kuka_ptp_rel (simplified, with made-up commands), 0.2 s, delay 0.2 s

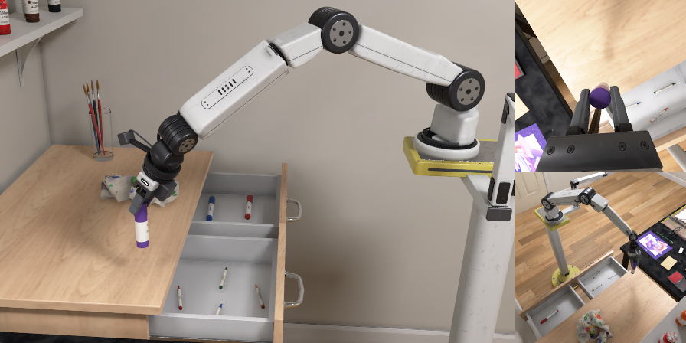R joints -23 61 64 -36 38 72, 739 189 947, 46 -20 -86, -40 -91 0, 25. Camera 459 1274 1490, 4 -92 -39, -100 -6 2

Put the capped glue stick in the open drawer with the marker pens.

PTP_REL {A1 3.84, A2 -3.51, A3 6.93, A4 -3.05, A5 -2.50, A6 3.27}
GRIP(0.0)
